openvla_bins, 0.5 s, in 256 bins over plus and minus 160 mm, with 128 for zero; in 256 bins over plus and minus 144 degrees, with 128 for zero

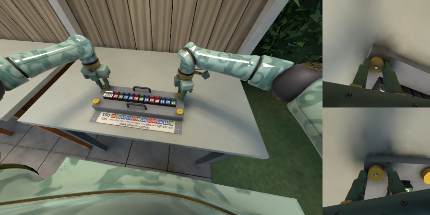R 104 -68 561, 1 55 84, 14 83 -54, 38. L -312 -118 595, -1 57 82, 100 -4 4, 27. Base. Head 9 56. Camera 490, 0 -55 -83

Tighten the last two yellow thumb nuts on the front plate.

128 117 112 128 128 128 118 128 118 112 128 128 128 118 128 128 128 128 128
